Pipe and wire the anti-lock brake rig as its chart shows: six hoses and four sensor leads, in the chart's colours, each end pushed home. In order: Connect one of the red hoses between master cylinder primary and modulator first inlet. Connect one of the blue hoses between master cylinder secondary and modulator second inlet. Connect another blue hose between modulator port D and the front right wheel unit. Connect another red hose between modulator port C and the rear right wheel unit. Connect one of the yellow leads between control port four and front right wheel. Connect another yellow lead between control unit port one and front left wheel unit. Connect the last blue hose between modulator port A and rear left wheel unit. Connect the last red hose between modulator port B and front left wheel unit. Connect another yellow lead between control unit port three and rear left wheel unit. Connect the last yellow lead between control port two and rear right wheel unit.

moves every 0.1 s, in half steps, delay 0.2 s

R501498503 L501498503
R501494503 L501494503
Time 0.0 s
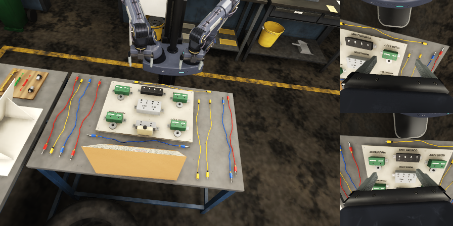C556 R481722482500600500600500506110e456651555 L555725488500600500600500506110e602649548

R501480503e500482500 L501480503e500482500
R501462503e500464500 L501464503e500464500
R501454503e500456500 L502454501e500456500
R501454503e500458500 L502454501e500458500
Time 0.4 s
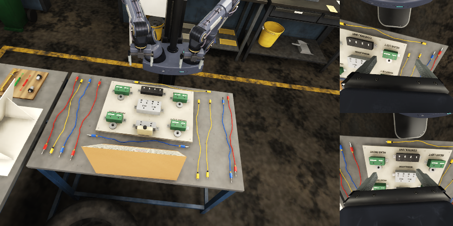C556 R481719482500600500600500506110e456649555 L555722488500600500600500506110e602648548

R502460501e499458497 L501460503e498458499
R502476501e499468497 L501476503e499468497
hold
R501498503
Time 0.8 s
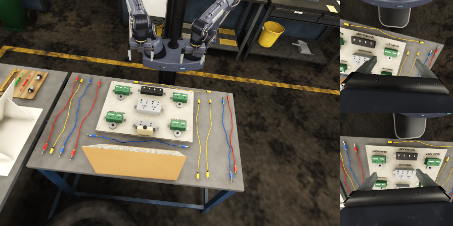C556 R481710482500600500600500506110e456640555 L555713488500600500600500506110e602638548

hold
hold
hold
R499490490500494500460 L496488507502500501460
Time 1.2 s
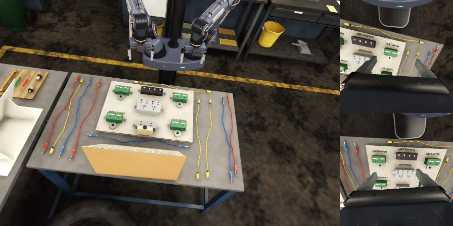C556 R481710482500600500600500506110e456638555 L555713487500600500600500506110e602637548

R497486479500488500460 L489482510504500500460
R495498466502482501460 L483490515507502500460
R495514456503474502460 L478504519509502501500
R495524452504470500460 L477514518511502502460
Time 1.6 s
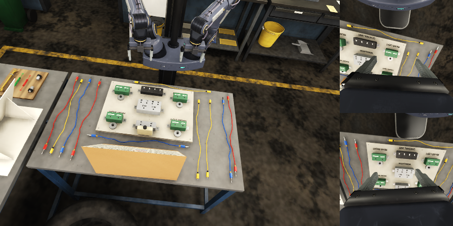C556 R481708478500600500599500513099e456638553 L554711489500600502600500506110e601637548

R495528452504466500460 L475520520512502500460
R496530455503466502461 L475522520512502500460
R498530458503466502500 L478522519512502500463
R498530463505464503500 L481522519511500502500
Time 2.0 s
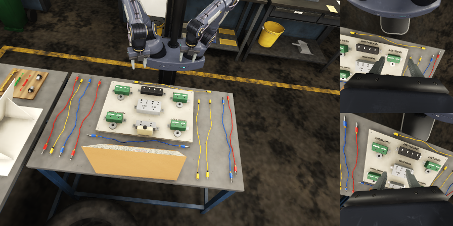C556 R480714467499600504593500535046e457641540 L548714492500599511600500505058e598637545

R497526465505466503500 L483520515511500502500
R497524467504466505500 L484518514510502499500
R498522470504466505500 L484518514510502499500
R498522473504466505500 L484518514509502501500
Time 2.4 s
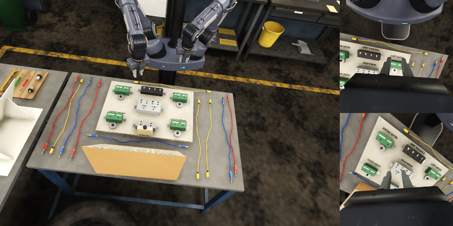C556 R479721458494600508579500561028e458646526 L543720496499598520600500504028e594638539

R500520474506466506500 L487516513511500502500
R501516477505466508500 L488514511511500502500
R500514478503466507500 L489512510509502501500
R501512484503468507500 L491510511507502500500
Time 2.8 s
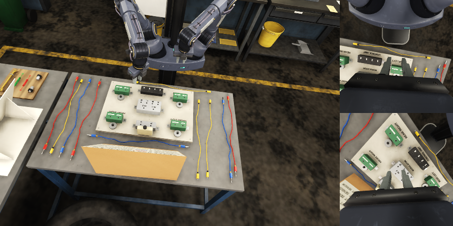C556 R478726451488599510561500580028e459650518 L540724498499596527600500503028e592640535

R500508488503474507500 L493508507507500500500
R501506491501480506500 L496506507
R500504493501484503500 L497504505504500500500
hold
